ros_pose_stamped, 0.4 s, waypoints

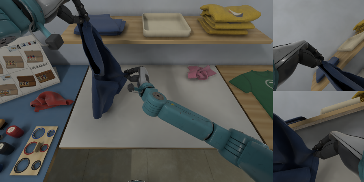R 569 40 212, 55 73 -41, 84 -47 28, 0, tips 14 36 125, 26 47 125, 4 50 126. L 531 156 463, 67 -22 -71, -67 22 -71, 0, tips 11 -42 123, 24 -48 125, 4 -53 125. Base. Head 0 50. Camera 131 0 604, 65 0 -76, 0 -100 0
right_pose: {position: {x: 0.5690, y: 0.0404, z: 0.2121}, orientation: {x: -0.683, y: -0.487, z: -0.518, w: 0.167}}
right_gripper: {position: 0.0000}
right_thumb: {thumb_x: 0.0139, thumb_y: 0.0363, thumb_z: 0.1251}
right_index: {index_x: 0.0260, index_y: 0.0466, index_z: 0.1245}
right_middle: {middle_x: 0.0044, middle_y: 0.0502, middle_z: 0.1259}
left_pose: {position: {x: 0.5309, y: 0.1557, z: 0.4632}, orientation: {x: -0.542, y: 0.748, z: -0.309, w: 0.227}}
left_gripper: {position: 0.0000}
left_thumb: {thumb_x: 0.0114, thumb_y: -0.0423, thumb_z: 0.1234}
left_index: {index_x: 0.0238, index_y: -0.0481, index_z: 0.1250}
left_middle: {middle_x: 0.0043, middle_y: -0.0533, middle_z: 0.1247}
base: {forward: 0.0000, left: 0.0000, turn_left: 0.000}
head: {pan: -0.001, tilt: 0.867}

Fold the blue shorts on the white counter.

right_pose: {position: {x: 0.5681, y: 0.0115, z: 0.2387}, orientation: {x: -0.630, y: -0.569, z: -0.516, w: 0.117}}
right_thumb: {thumb_x: 0.0170, thumb_y: 0.0595, thumb_z: 0.1164}
right_index: {index_x: 0.0190, index_y: 0.0349, index_z: 0.1188}
right_middle: {middle_x: 0.0047, middle_y: 0.0428, middle_z: 0.1223}
left_pose: {position: {x: 0.5231, y: 0.1741, z: 0.4414}, orientation: {x: -0.506, y: 0.775, z: -0.317, w: 0.208}}
left_gripper: {position: 0.0006}
left_thumb: {thumb_x: 0.0172, thumb_y: -0.0592, thumb_z: 0.1158}
left_index: {index_x: 0.0198, index_y: -0.0364, index_z: 0.1201}
left_middle: {middle_x: 0.0044, middle_y: -0.0482, middle_z: 0.1219}
base: {forward: 0.0001, left: 0.0000, turn_left: 0.000}
head: {pan: -0.001, tilt: 0.864}
